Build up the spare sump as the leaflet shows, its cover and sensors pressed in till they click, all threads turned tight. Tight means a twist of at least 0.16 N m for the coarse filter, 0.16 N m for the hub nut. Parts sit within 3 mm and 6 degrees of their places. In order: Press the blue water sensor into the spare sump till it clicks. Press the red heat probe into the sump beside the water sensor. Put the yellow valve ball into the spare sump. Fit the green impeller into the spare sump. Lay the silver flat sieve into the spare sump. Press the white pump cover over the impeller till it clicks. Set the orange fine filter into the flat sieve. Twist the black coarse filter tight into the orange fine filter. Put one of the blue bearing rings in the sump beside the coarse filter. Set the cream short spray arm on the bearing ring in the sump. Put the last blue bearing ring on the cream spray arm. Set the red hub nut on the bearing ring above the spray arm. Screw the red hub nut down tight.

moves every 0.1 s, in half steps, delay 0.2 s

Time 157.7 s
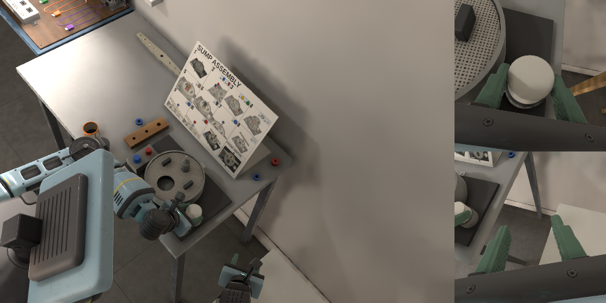C557 R553810358525565572594499467052e521797247 L516844409556567549566500425052e431806435

L500516500500500500500
L500522500
L500526500
L500530502
L500530502
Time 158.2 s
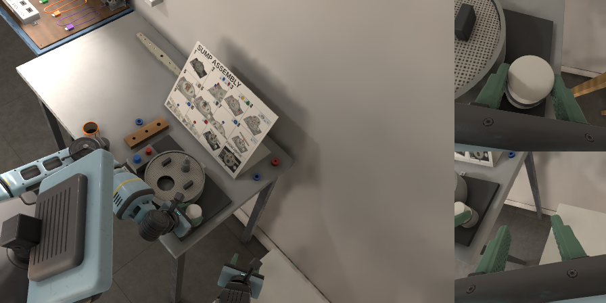C557 R553810358525565572594499467052e521797247 L516844409557565550566500425052e431806435

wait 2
L500522502
L500514502
L500506502
L500500502
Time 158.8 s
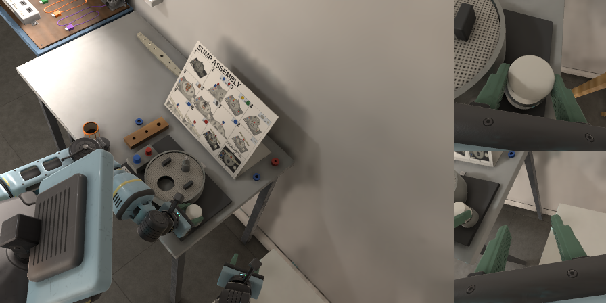C557 R553810358525565572594499467052e521797247 L516844409557565550566500425052e431806435

L500498502e500490502
hold
hold
L500498502500500500514
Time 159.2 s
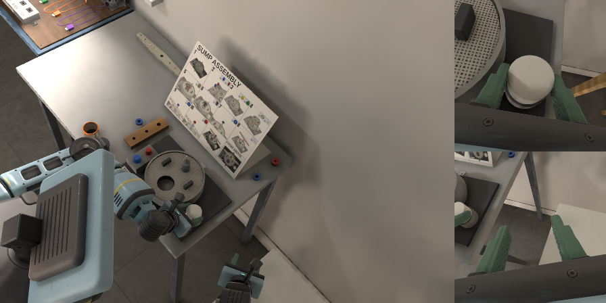C557 R553810358525565572594500467052e521797247 L516844409556566550566500425052e431805435

hold
hold
hold
hold
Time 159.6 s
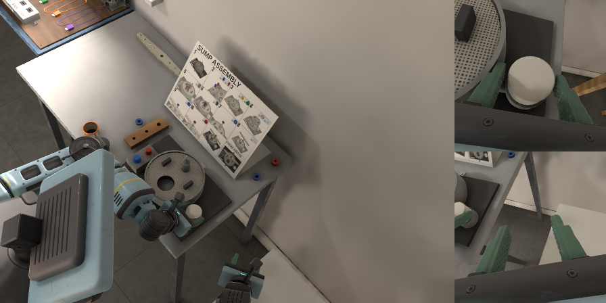C557 R553810358525565572594500467052e521797247 L517844409557566549566500425065e431805435

hold
L498484502
L494464505
L481440512500502500500
L464432523502506500500
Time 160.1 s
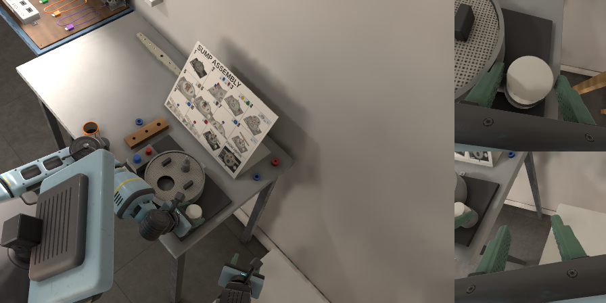C557 R553810358525565572594500467052e521797247 L517842409557566549566500424065e431804435

L442446542502510500500
L427468555502514500514
L422486564500514500500e407490577
L420492564500516500500e394492574
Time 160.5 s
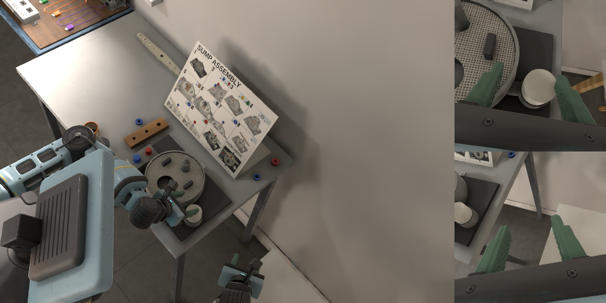C557 R553810358525565572594500467052e521797247 L507830415560566546561500421066e420799447

L418498564502516502500e389498565
L418502564500514502500e385502555
L418502564500514500500e374502548
L420504564500514500500e371500536
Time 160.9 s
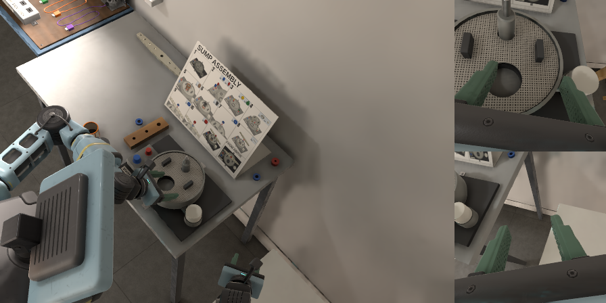C557 R553810358525565572594500467052e521797247 L490829429564566539551501414080e396798461

L418504564500514502500
L416504564500514502500
L417506562500514502500
L418504564500512502500
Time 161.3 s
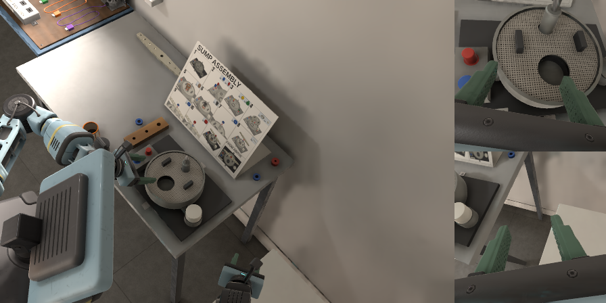C557 R553810358525565572594500467052e521797247 L472829442568566532542500409080e367798467

L416506564500512504500
L413504562500514504500
L413504560498514504500
L413506562498512504500
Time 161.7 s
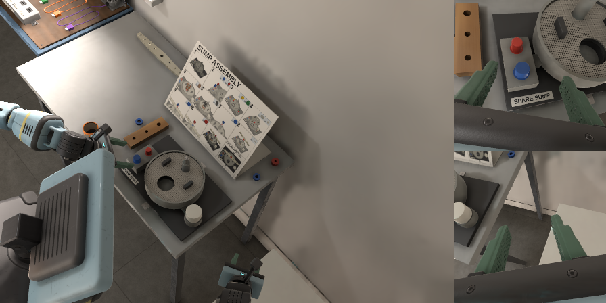C557 R553810358525565572594500467052e521797247 L454830455570567525533500406080e339797463

L413508562500512504500
L413508562500512504500
L413508560500514504500
L413512560498514504500
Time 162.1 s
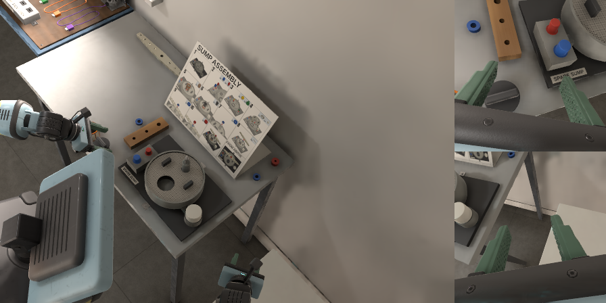C557 R553810358525565572594500467052e521797247 L436831468571568518524500403080e318795453

L417518562498514504500e454498464
L423522561500514502500e467502473
L444522547500512500500e480504484
L461520534500510500500
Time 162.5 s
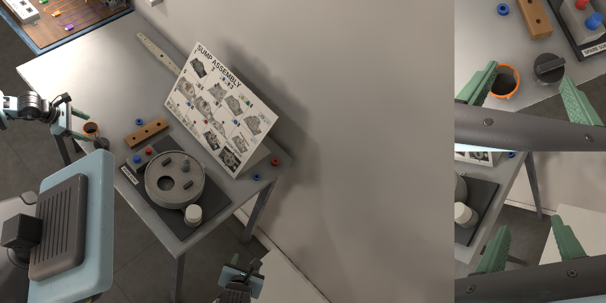C557 R553810358525565572594500467052e521797247 L417834481571570511515500401080e308794444

L482514518
hold
hold
hold
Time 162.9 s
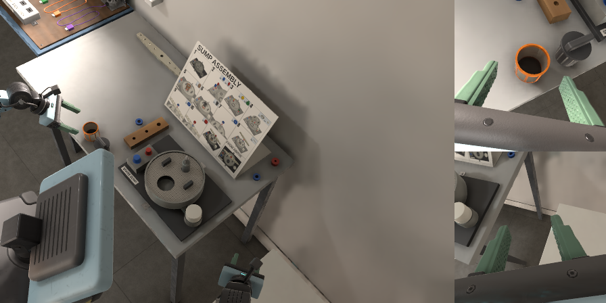C557 R553810358525565572594500467052e521797247 L410837488572569507510500400080e307794443

L508508499
L516516499
L526526500
L532530501
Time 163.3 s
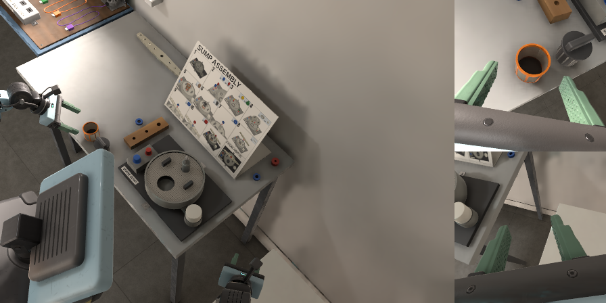C557 R553810358525565572594499467052e521797247 L412838488572569507510500400080e308794444

L536532499
L534532499
L528524499
L518516500
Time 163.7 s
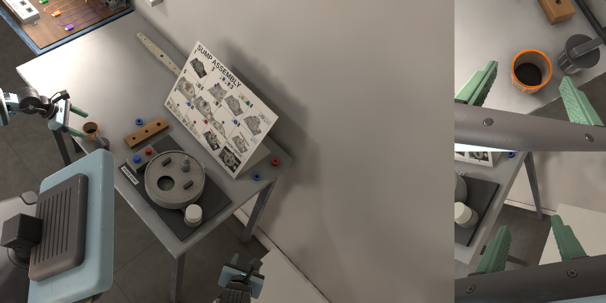C557 R553810358525565572594499467052e521797247 L418844487571570507510500400080e313795449

L508508499
hold
L500500500
L500500500500500500471
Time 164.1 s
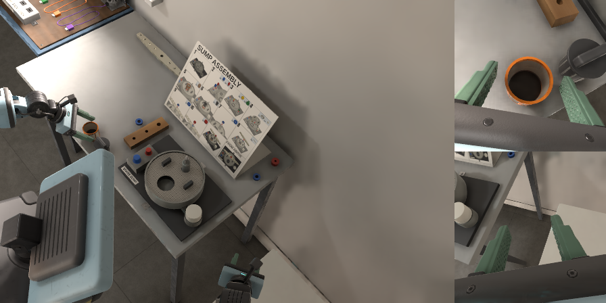C557 R553810358525565572594499467052e521797247 L422847487571570507510500400080e315796450

hold
hold
hold
hold
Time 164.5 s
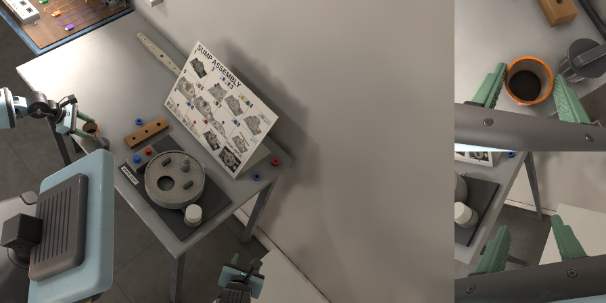C557 R553810358525565572594500467052e521797247 L422848487571570507510500400054e315796450

hold
L500482502
L500460502
L500432500
L502412498
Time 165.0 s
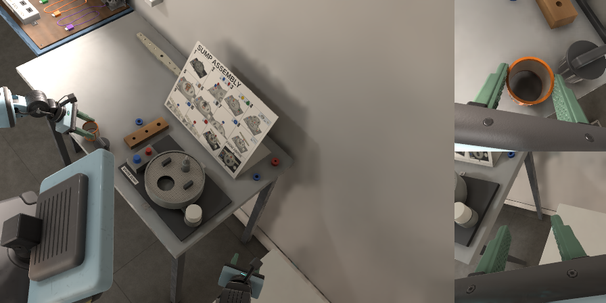C557 R553810358525565572594500467052e521797247 L422844488571570507510500400054e315796450

L517406484500498502500
L537416466500496502500
L557434448502494500500
L570456437500494498500
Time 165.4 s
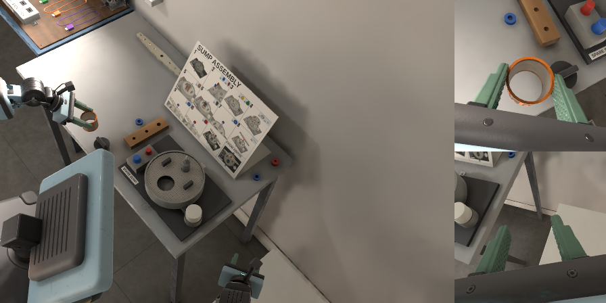C557 R553810358525565572594499467052e521797247 L425825484571570508511500401054e316794451

L578476430500496498500
L582488430500496498500e564492536
L584492430500496498500e572490538
L582496432500496498500e582490535
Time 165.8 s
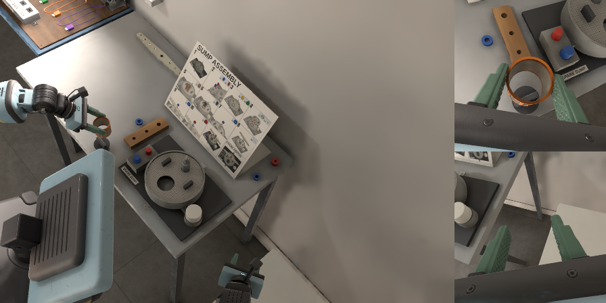C557 R553810358525565572594499467052e521796247 L441819470570570511514500401054e327793458

L582500432
L584498432500498498500
L586502432
L586504434500496500500
